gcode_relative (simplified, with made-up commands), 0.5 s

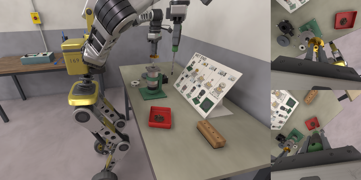R 374 -314 449, -1 0 -100, -49 -87 1, 32. L 385 -1 317, 0 0 -100, -62 -78 0, 16. Base. Camera 119 -868 565, 14 86 -49, 98 -17 -2

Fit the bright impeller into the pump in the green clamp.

T1 G91 G1 X0.0 Y0.0 Z0.0 A0.0 B0.0 C0.0 S22.7
T2 G91 G1 X8.4 Y37.9 Z5.3 A0.0 B0.0 C0.0 S0.0
M100 (base) 0.3 0.0 0.0
